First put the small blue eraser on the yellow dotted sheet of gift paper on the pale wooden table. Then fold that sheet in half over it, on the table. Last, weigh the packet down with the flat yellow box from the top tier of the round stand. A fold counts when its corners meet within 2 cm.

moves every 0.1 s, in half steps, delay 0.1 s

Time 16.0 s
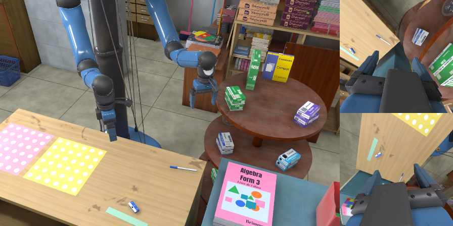C540 R446723482505600498471504596094e413692552 L545722527501600496597500526094e513690597

hold
R502500496497494501500 L497498503496504498500
R505502489495486502497 L494498504492508494496
R510504483491478505500 L491500505484514491500
R512506479486472507500 L489498506479516488496
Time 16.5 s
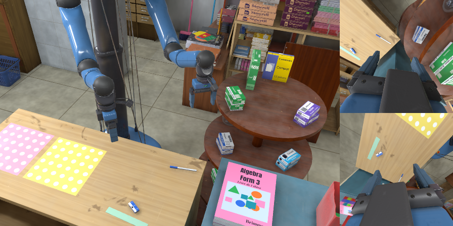C540 R447724480504600495464506593091e413692552 L544721527504600491598498522090e512693599

R515506476484470506500 L484498511480520487500
R515506476486468507495 L480496515484528486496
R514506473486468507500 L475498517488532488500
R514506473484468506500 L472498518492532488495
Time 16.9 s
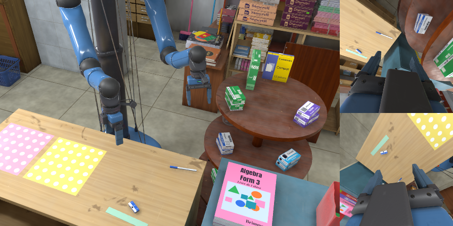C540 R450726474501599485442513581086e416690552 L540721530510596476599491504082e507703607

R516504474484468506500 L471498520495532487500
R516506474486468507496 L473498521497532488496
R516506474486468507500 L473498521496532489500
R514504473484468506500 L473498521496532489495
